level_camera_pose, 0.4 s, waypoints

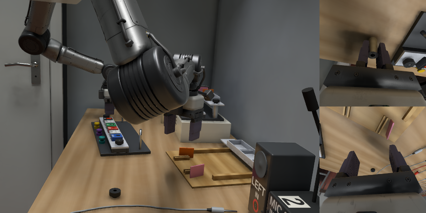R 73 239 799, 0 100 0, 79 0 -61, 69. L -208 322 1340, 0 100 0, 25 0 -97, 20. Camera 362, 1 21 98, 100 -6 0
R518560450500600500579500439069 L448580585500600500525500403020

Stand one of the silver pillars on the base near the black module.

L454563578500600500525500403000
